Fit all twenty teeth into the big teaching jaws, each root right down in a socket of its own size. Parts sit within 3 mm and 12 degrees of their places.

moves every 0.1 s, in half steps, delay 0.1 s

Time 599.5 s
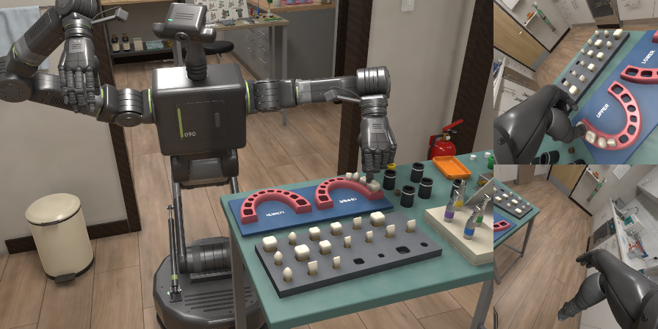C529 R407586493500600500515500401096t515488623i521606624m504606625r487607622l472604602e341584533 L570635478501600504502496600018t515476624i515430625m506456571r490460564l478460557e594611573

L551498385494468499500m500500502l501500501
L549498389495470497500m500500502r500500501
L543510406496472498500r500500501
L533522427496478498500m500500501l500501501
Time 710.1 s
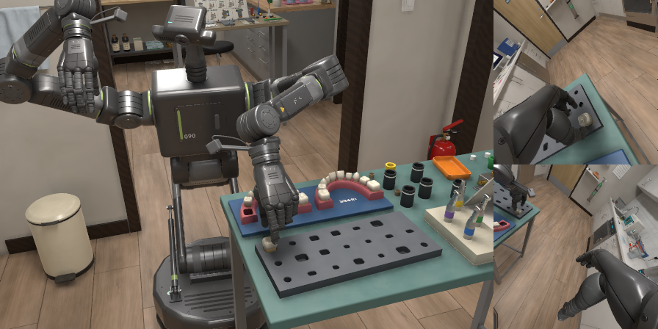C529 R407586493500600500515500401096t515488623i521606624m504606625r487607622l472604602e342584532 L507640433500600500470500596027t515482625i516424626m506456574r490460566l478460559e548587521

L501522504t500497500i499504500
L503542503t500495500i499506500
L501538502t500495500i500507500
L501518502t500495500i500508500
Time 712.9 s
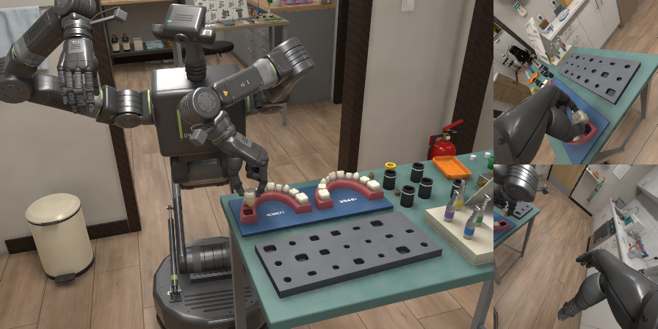C529 R407586493500600500515500401096t515488623i521606624m504606625r487607622l472604602e341584532 L497631459500600499400500508012t515473624i515438626m507455563r490458556l478458550e525576520

L492504525501468502500
L496502514500482500500
hold
L501500504
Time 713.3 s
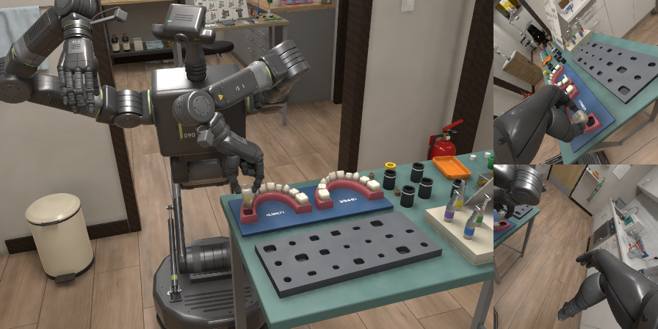C529 R407586493500600500515500401096t515488623i521606624m504606625r487607622l472604602e341584532 L496632463500600499401500487012t515473624i515438626m507455563r490457556l478458550e522577519

hold
hold
L504520502501496504500
L507540502502494506500
L506544501501496504500
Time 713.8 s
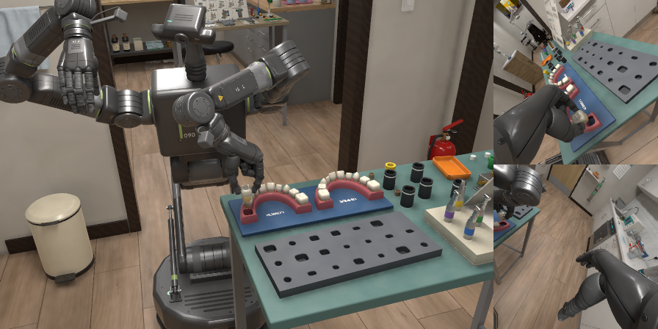C529 R407586493500600500515500401096t515488623i521606624m504606625r487607622l472604602e341584533 L496634463499600500401499486012t515473624i515438626m507455563r490457556l478458550e523578519

L504532502
L503524503
L501520504
L501516502
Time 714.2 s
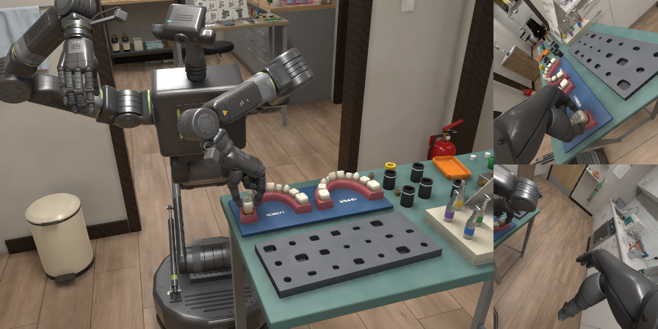C529 R407586493500600500515500401096t515488623i521606624m504606625r487607622l472604602e341584532 L496642463497600500401497485012t515473624i515438626m507455563r490457556l478458550e525582517

L501512502
L501506502e494500499
hold
hold
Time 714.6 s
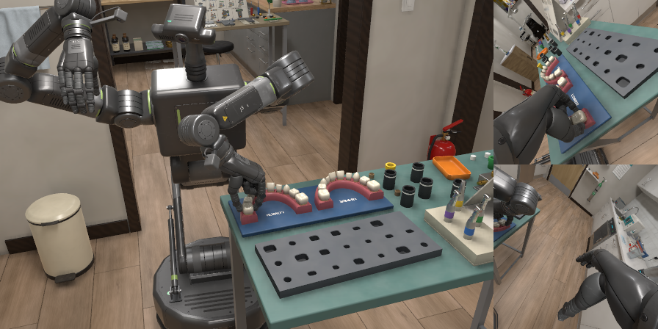C529 R407586493500600500515500401096t515488623i521606624m504606625r487607622l472604602e341584532 L496645463497600500401497485012t515473624i515438626m507455563r490457556l478458550e525583516

hold
Lt501491498i501509497
L503500503500502500500t500497499i500503499
Lt500501500i500499500
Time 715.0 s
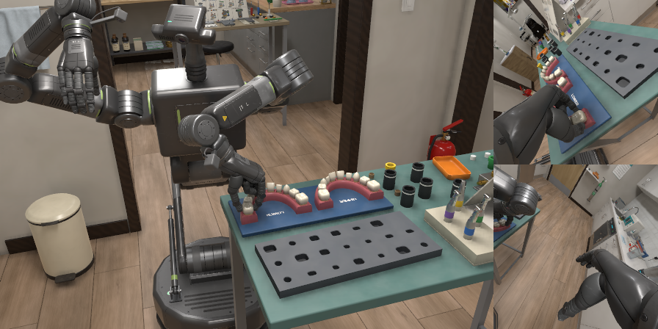C529 R407586493500600500515500401096t515488623i521606624m504606625r487607622l472604602e342584532 L496645463497600500401497485012t515473624i515438626m507455563r490457556l478458550e524582516

L503496503t500501500i500498500
L501490502t500501500i500498500
L501482502t500502500i500498500
L501468502t500505500i500494500m500500502r500501502l500501501
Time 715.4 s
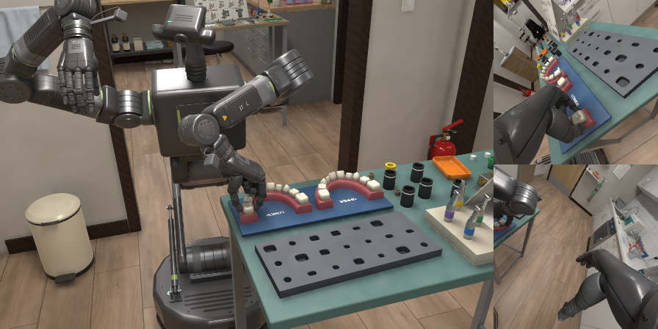C529 R407586493500600500515500401096t515488623i521606624m504606625r487607622l472604602e342584532 L496644463497600500401497486015t515475624i515435626m507455563r490457556l478458550e524582516

L503456503498502501500t500511500i500488500m500499504r500503503l501503503
L509454508498510501500t500515500i500484500m500500506r500502506l500501504
L518458513500522500500t500516500i500483500m500500506r500501504l501502504
L528446519499538498500t500510500m500501505r500500503l501501505
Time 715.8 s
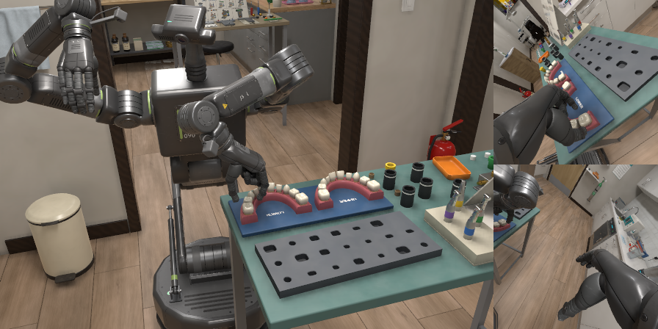C529 R407586493500600500515500401096t515488623i521606624m504606625r487607622l472604602e342584532 L497637464497600500401497488031t515485624i515424626m507454567r490460559l478460553e525579518

L535432521499548498500t500504500m500501504r500500502e549454545
L540424524499552498500m500501504r500500502l500500503e552448555
L539426525500552497500r500500502e550446565
L537426524499552498500r500500502l500500502e553456565
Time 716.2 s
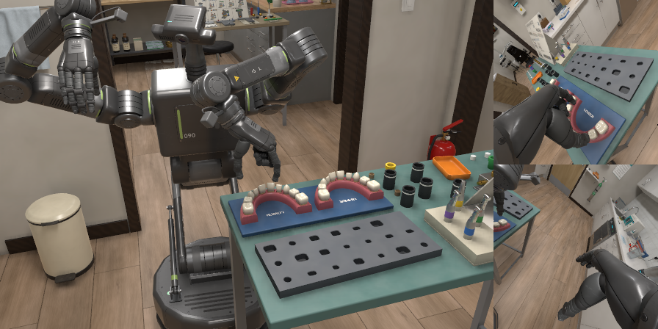C529 R407586493500600500515500401096t515488623i521606624m504606625r487607622l472604602e342584532 L503624467498600500402498520045t515494624i515413626m507456573r490460563l479461558e536570528

L537428524499552498500r500500502e556472560
L533440519499542498500
L524458514499530498500r500500501
L512476508500516500500
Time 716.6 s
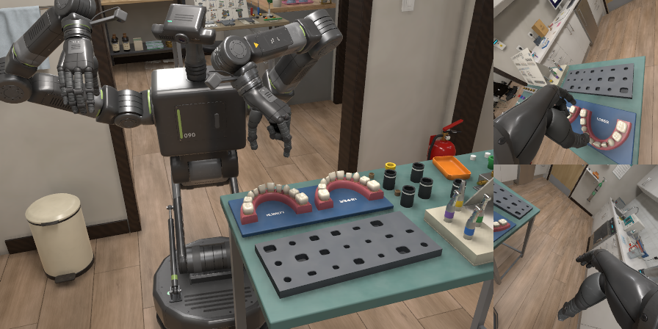C529 R407586493500600500515500401096t515488623i521606624m504606625r487607622l472604602e341584532 L510610472499600500415499552045t515494624i515413626m507456574r490460565l479461560e547563540

L504490505500506500500
hold
hold
hold
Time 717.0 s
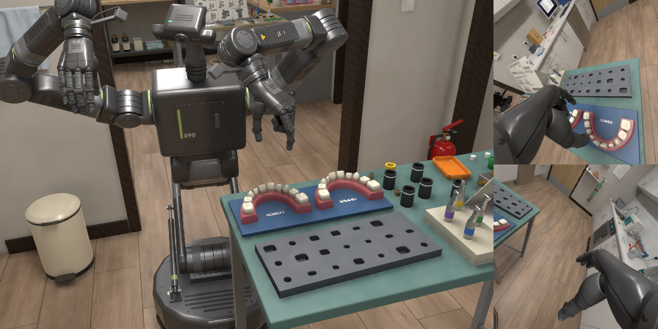C529 R407586493500600500515500401096t515488623i521606624m504606625r487607622l472604602e341584532 L512608473500600500419500559045t515494624i515413626m507456574r490460566l479461560e549563542

hold
hold
hold
hold
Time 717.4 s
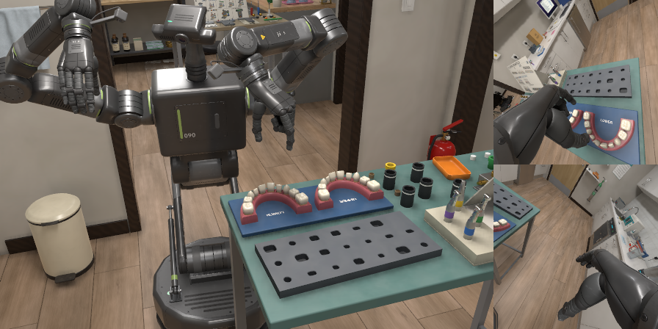C529 R407586493500600500515500401096t515488623i521606624m504606625r487607622l472604602e341584532 L512608473500600500419500559045t515494624i515413626m507456574r490460566l479461560e549563542

hold
hold
hold
hold
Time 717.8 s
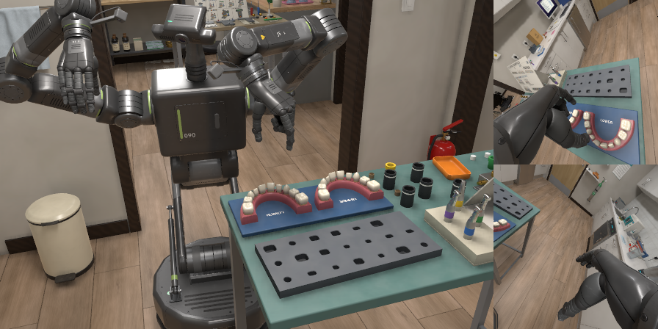C529 R407586493500600500515500401096t515488623i521606624m504606625r487607622l472604602e341584532 L512608473500600500419500559045t515494624i515413626m507456574r490460566l479461560e549563542

done
